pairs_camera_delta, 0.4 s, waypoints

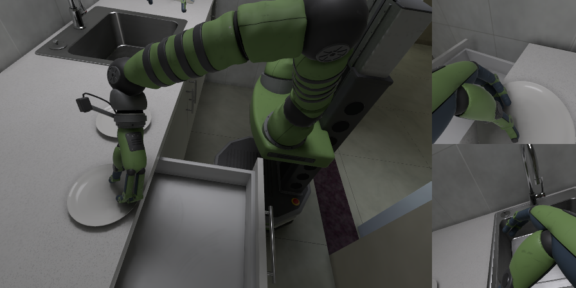R -176 -502 800, -38 93 0, -91 -37 17, 118, tips 15 -28 141, 23 110 144, 6 110 144. L -230 99 522, -46 72 52, -61 -68 41, 39, tips 15 -14 146, 23 -68 144, 7 -67 142. Camera 1417, 10 -64 -76

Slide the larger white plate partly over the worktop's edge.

R: position x=+0 y=+0 z=+0 | L: position x=+6 y=+2 z=+3 rotation rx=+0.3 ry=+0.0 rz=+0.0 grip=+1 thumb thumb_x=+0 thumb_y=+0 thumb_z=+0 index index_x=+0 index_y=-1 index_z=+0 middle middle_x=-1 middle_y=-4 middle_z=+3
